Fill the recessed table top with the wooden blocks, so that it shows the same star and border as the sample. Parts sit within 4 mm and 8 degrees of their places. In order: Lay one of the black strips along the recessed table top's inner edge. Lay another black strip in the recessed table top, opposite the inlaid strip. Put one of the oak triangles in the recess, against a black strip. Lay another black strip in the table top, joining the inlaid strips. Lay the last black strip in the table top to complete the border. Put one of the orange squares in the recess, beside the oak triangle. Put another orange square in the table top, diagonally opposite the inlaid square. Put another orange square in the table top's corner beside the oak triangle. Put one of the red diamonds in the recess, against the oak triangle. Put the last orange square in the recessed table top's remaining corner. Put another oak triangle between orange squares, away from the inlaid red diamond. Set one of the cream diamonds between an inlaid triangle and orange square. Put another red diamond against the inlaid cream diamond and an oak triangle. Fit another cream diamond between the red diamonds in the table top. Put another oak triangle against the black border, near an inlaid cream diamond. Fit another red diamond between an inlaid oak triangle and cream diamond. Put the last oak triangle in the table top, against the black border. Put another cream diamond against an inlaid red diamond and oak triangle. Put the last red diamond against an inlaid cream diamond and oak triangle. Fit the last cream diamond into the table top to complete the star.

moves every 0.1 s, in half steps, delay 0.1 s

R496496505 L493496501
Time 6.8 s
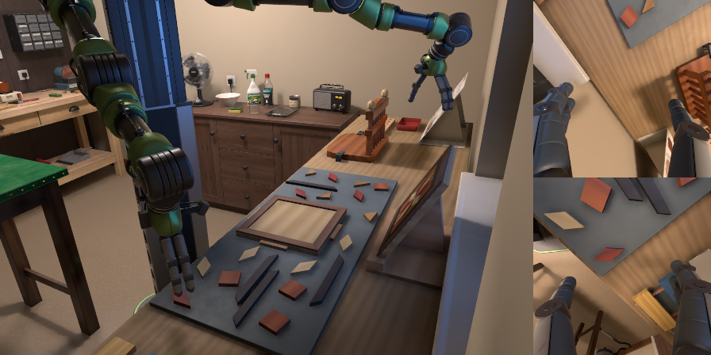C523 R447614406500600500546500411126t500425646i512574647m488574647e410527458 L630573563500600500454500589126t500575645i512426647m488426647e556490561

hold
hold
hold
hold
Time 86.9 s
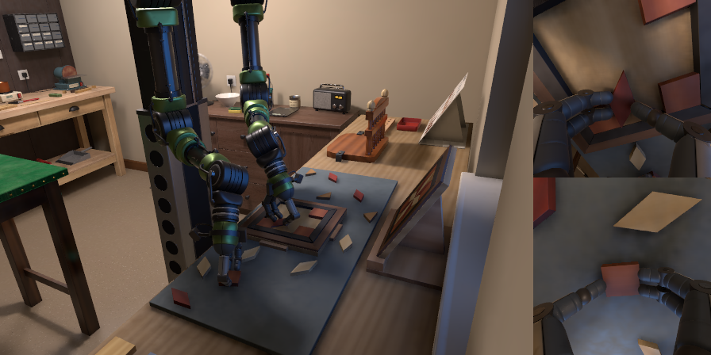C523 R472641430501600499509501600038t500472630i512527631m488527631e427572520 L503636483501600500560500420021t500519629i512480631m488482631e485568583

Rt500507499 Li500498500m500497500
Rt500507499 Lt500502501
Ri500498499m500498499
Ri500497499m500497499 Lm500499500
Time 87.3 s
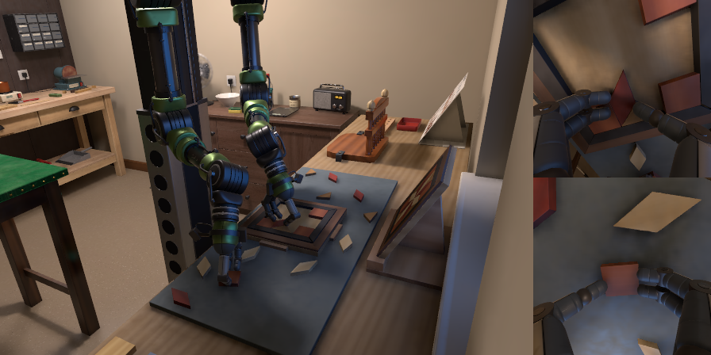C523 R472641430501600499509501600035t500474629i512526631m488526631e427572520 L503636484501600500560500420027t500522629i512478631m488479631e485568583

R498500504t500503499
Ri500496499m500496499 Lt500501500
R499496502t500504499 L501496503
R499492502i500495499 L501492503
R499482502t500506498m500495499 L498482504
R500468504 L500472504
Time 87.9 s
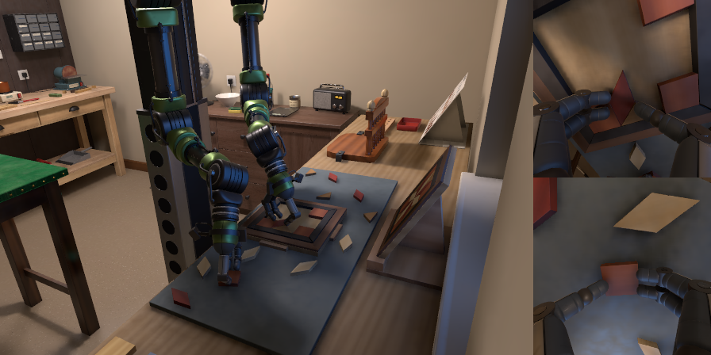C523 R471640430500600500509500600034t500475629i512525631m488525630e427573520 L503636484501600500560500420028t500523629i512478631m488478631e485568583

R504452517500496500500 L508470506
R513444536500488500500 L525474508500496500500
R528448566500472500500 L552482511500492500500t500498499i500502499m500502499
R541460598500458500500 L576490515500486500500t500498500i500501500m500502500
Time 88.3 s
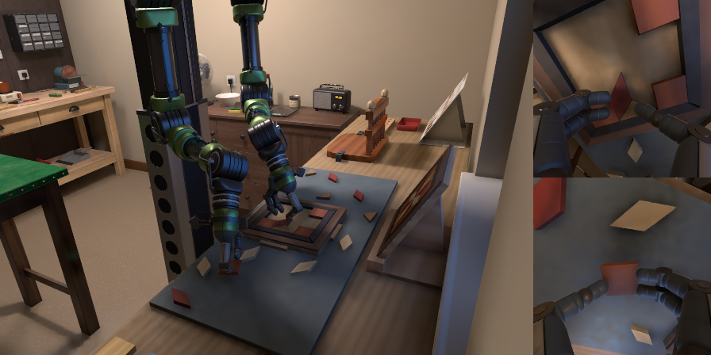C523 R473633433500600499506501600034t500475629i512525631m488525631e425572522 L506632484501600500561500421028t500523629i512478631m488478631e485568584

R549478623500448500500 L596494519500484500500t500498499i500502499m500502499
R556488637500442500500 L607496524498482499500t500496499i500503499m500503499
R558496643502440501500 L613498525498480499500t500500501i500501500m500500501
R560498645502438501500 L613498525498480499500i500500501m500499501
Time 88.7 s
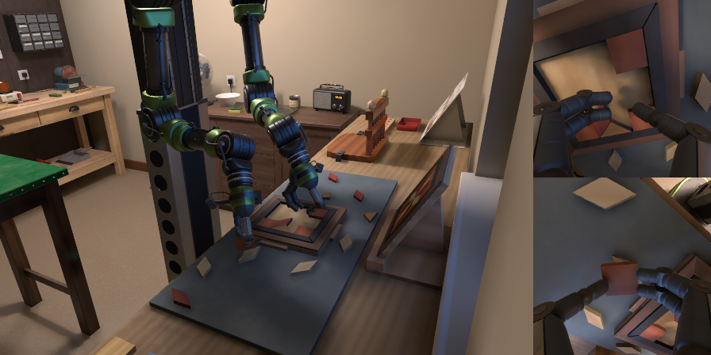C523 R480629450500600499481501598034t500475629i512525631m488525631e416571529 L519631487500600500567500426024t500521629i512480630m488480630e489568584

R560500645502438501500 L614498523501480498500i500499501
R561500646501438498500 L613498525501480498500t500501500
R561500646501438498500 L614498523501480498500
R560500645503438499500 L613498525500480500500
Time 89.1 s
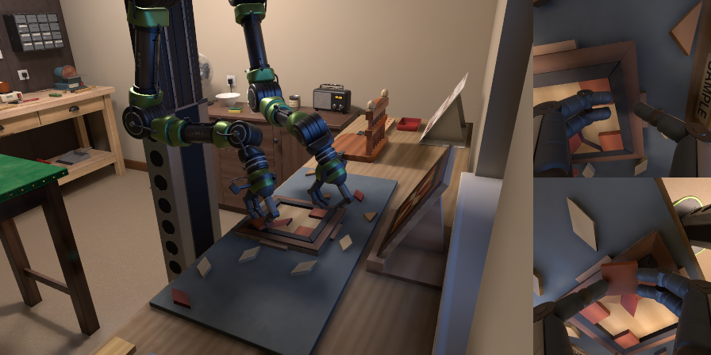C523 R492629476499600498444501583034t500475629i512525631m488525631e405569528 L541631491500600500576500435025t500522630i512480631m488479631e494567582

R557502640503442499500 L610498523498482499500
R552506631503446499500 L602502522499484497500
R546512611503454499500 L585510519501486498500
R536518589503462499500 L567518516501488498500
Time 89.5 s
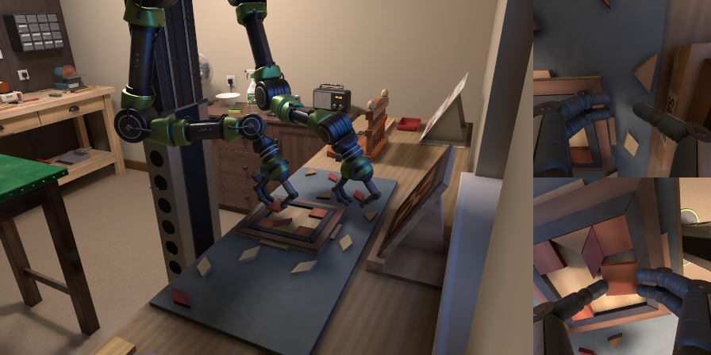C523 R501630499500600498420501560034t500475629i512525631m488525631e401568519 L559631494500600500582500443025t500522629i512480631m488479631e501564579

R525518563503474499500 L547520512
R517518542503482499500 L529522508500494500500
R509514525 L515516506
L507510505
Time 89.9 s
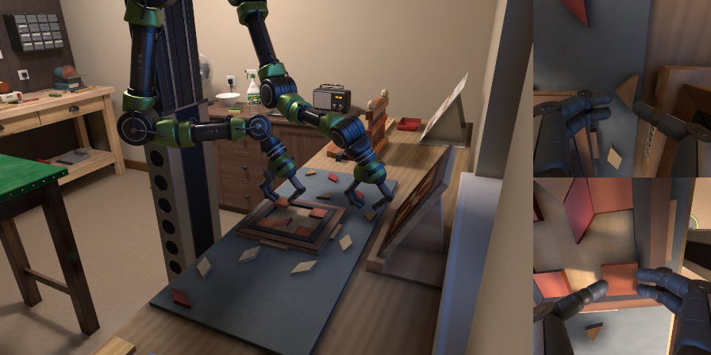C523 R505633509500600499412500547034t500475629i512525631m488525631e404569515 L567635496500600500585500447025t500522629i512480631m488479631e506562576

L501504503
hold
R499500502
hold
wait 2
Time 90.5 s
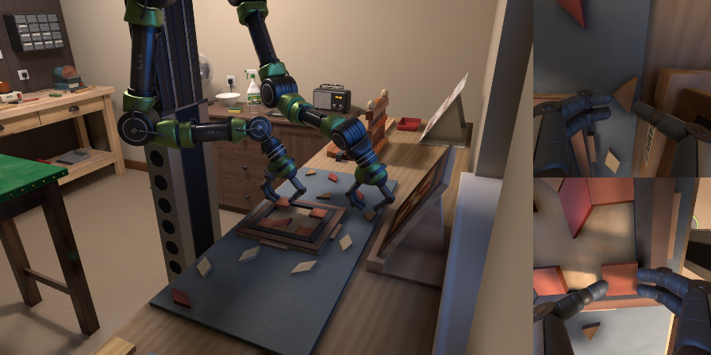C523 R506634510500600500411500546034t500475629i512525631m488525631e404569515 L567636496500600500585500448025t500522629i512480631m488479631e506562576

hold
R500500500 L501500503498502499500
L502500501498506499500
R502500501 L504506502498508499500
L504510502500508500500
R499504502 L504516502
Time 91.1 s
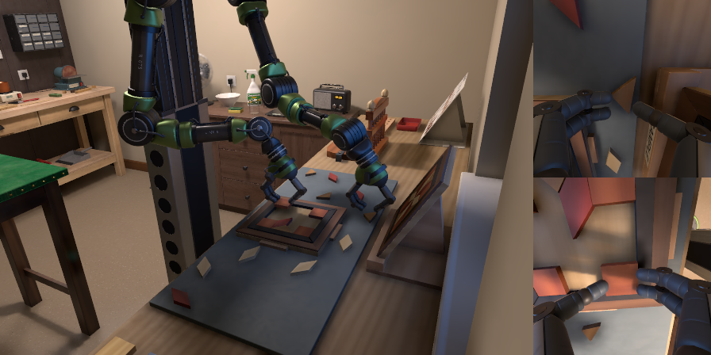C523 R506634509500600500411500546034t500475629i512525631m488525631e404569515 L568636496500600500583499445025t500522629i512480631m488479631e506562576

R499510502 L502520501
R498514504 L499520502
R498512506 L499516502
R498508506 L499512502
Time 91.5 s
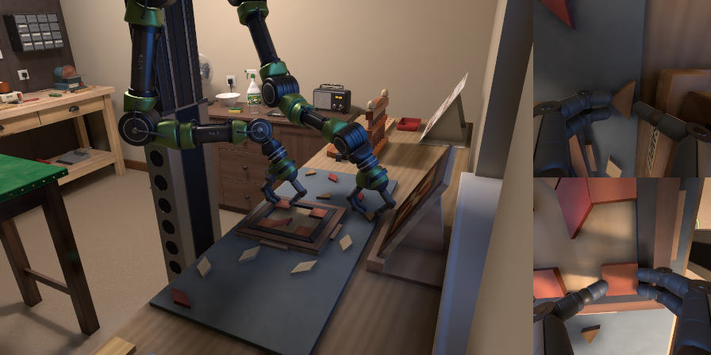C523 R506635509500600499411500546034t500475629i512525631m488525631e405569515 L568640496500600500583500444025t500522629i512480631m488479631e507561575

R498504506t500505498i500496498m500496498 Lt500496500i500504500m500505500
R498502504t500502499i500499499m500499499 Lt500495500i500505500
Rt500499500i500501500m500501500 Lt500495500i500505500m500505500
Rt500498500i500502500m500502500 Lt500495500i500505500m500505500
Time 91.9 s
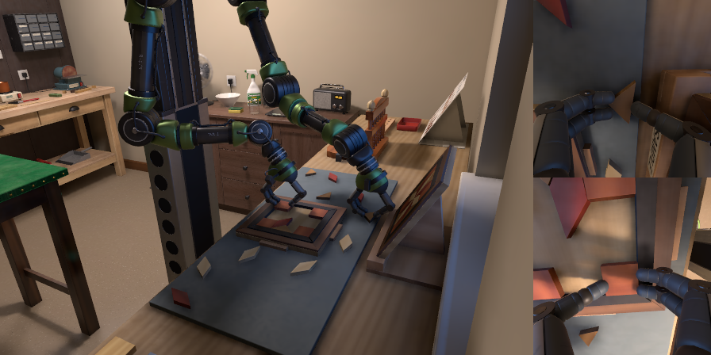C523 R506636510500600500411500546034t500475629i512525631m488525631e405569515 L568641496500600500583500444018t500518629i512483631m488483631e508561575

Rt500496500i500504500m500504500 Lt500499499i500501499m500501499
Lt500497498i500503498m500503498
hold
Ri500501500m500501500
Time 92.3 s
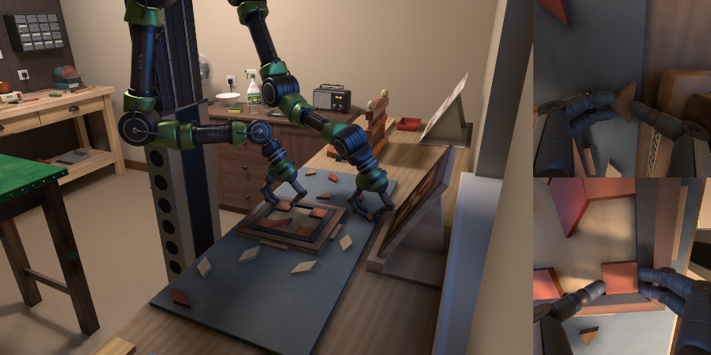C523 R506636510500600500411500546040t500471629i512529631m488529631e405569515 L568641496500600500583500444016t500517629i512484631m488484631e508561575

Lt500497499i500503498m500504498
Li500504498
L499498502t500496498
R499496502 L499496502
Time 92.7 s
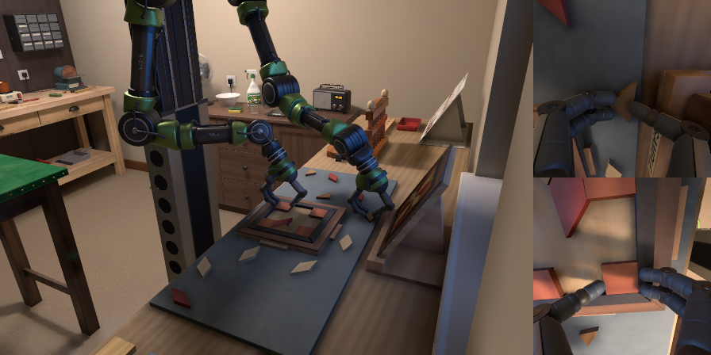C523 R506636510500600500411500546041t500471629i512529631m488529631e405569515 L568641496500600500583500444015t500516628i512484630m488484631e508561575

R499494502 L499492502
R497482501 L499480502
R498472499 L497468503
R501468487501502498500 L497452501
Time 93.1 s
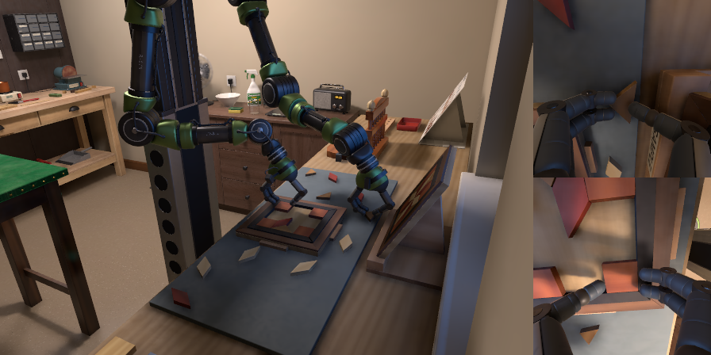C523 R506636510500600500411500546041t500471629i512529631m488529631e405569515 L568640496500600500583500444015t500516628i512484630m488484631e507561575

R503474468501506498500t500504501i500496500m500496500 L497444501t500495498i500505498m500505498
R507484433500512500500t500501500i500498500m500499500 L497448501
R513492399500520500500t500504499i500497499m500497499 L497462501
R518496373500526500500t500501500i500499500m500499500 L486478498
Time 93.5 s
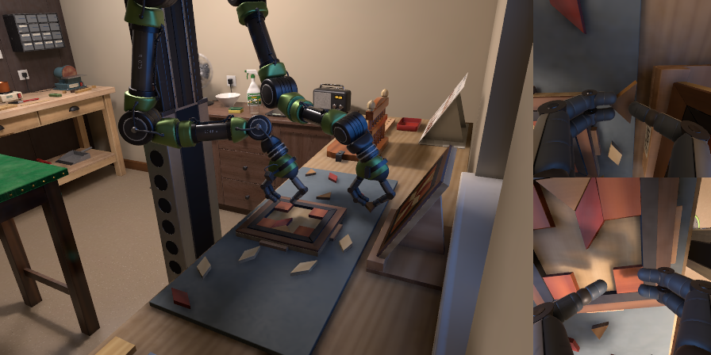C523 R507631503501600500413500550037t500473629i512527631m488527631e405569517 L568631496501600500583499444015t500517629i512485630m488484630e506562577

R520498356500528500500t500503499i500498499m500498499 L468490493500498500500
R521500350500530500500t500501500i500498500m500497500 L438496482500496500500
R520500347497530501500t500502500m500499500 L407498473500494500500
R520498347497530501500t500500501m500498501 L382498467500492500500
